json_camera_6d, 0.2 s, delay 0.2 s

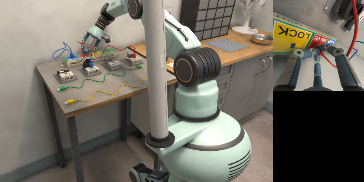R -290 -229 1242, -54 83 10, -63 -33 -70, 6, tips 0 -5 142, 14 3 147, -14 3 147. Base. Camera 1317, 3 -86 -52
{"arm": {"position": [-0.290, -0.229, 1.242], "rotation": [0.551, 0.444, -0.707, -0.634, -0.327, -0.700], "gripper": 0.006, "thumb": [0.000, -0.005, 0.142], "index": [0.014, 0.003, 0.147], "middle": [-0.014, 0.003, 0.147]}, "base": [0.000, 0.000, 0.000]}

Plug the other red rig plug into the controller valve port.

{"arm": {"position": [-0.291, -0.221, 1.246], "rotation": [0.552, 0.439, -0.709, -0.638, -0.326, -0.698], "gripper": 0.000, "thumb": [0.000, 0.001, 0.139], "index": [-0.010, -0.006, 0.133], "middle": [0.010, -0.006, 0.133]}, "base": [0.000, 0.000, 0.000]}
